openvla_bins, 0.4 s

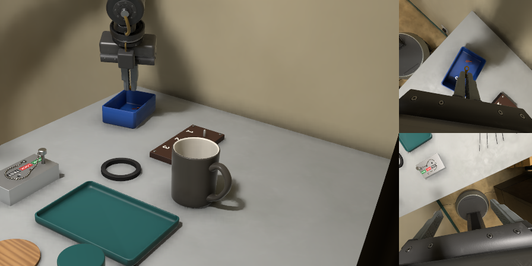R -471 -125 795, -7 90 44, -67 28 -68, 110. L -151 -107 1144, -6 70 71, 100 7 1, 4. Camera 1304, 6 -90 -44

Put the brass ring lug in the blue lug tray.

128 128 128 128 128 128 255 123 141 137 128 128 128 0
